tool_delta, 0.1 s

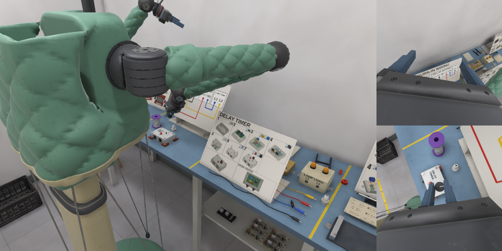R -113 657 1317, -34 82 47, 81 0 58, 22. L -52 184 1527, 83 51 25, 23 9 -97, 110. Base. Camera 840, 0 49 87, 100 1 0

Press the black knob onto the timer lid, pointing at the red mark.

R481490543508500489478 L501500500500500500500 B500500500
